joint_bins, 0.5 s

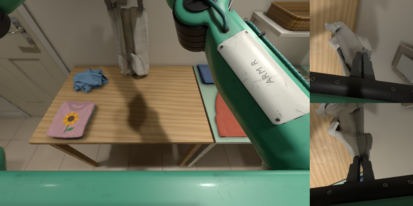R joints 110 -20 -110 8 109 -86 -62, 822 64 408, 37 0 -93, 93 -1 37, 7. L joints 111 22 -96 54 -87 85 122, 819 203 411, 37 1 -93, 93 0 37, 2. Torso joints 579. Base. Head 0 53. Camera 131 2 602, 60 0 -80, 0 -100 0

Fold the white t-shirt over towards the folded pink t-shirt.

128 128 128 128 128 128 128 18 128 128 128 128 128 128 128 2 128 128 128 128 128 128
